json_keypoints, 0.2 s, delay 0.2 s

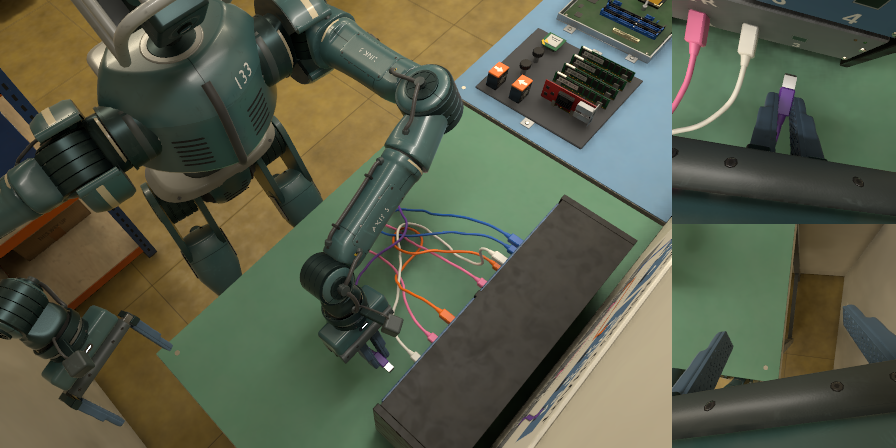R 372 -329 1031, 47 22 -85, 44 -90 0, 110. L 539 -15 922, 42 7 -91, 14 -99 -1, 13. Base. Camera 737 -155 1807, -43 23 -87, 60 79 -9
{"right": {"points": [316.1, -355.4, 1133.8, 344.2, -270.0, 1031.1, 400.8, -387.1, 1031.6]}, "left": {"points": [488.9, -23.5, 1030.4, 541.3, -31.1, 921.4, 536.6, 1.4, 921.8]}, "base": [0.0, 0.0, 0.000]}

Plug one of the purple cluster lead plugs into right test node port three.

{"right": {"points": [315.7, -355.2, 1134.0, 343.9, -269.8, 1031.3, 400.4, -386.8, 1031.8]}, "left": {"points": [502.9, -21.1, 1026.3, 555.1, -23.0, 917.8, 552.3, -3.3, 917.9]}, "base": [-0.1, 0.0, 0.000]}
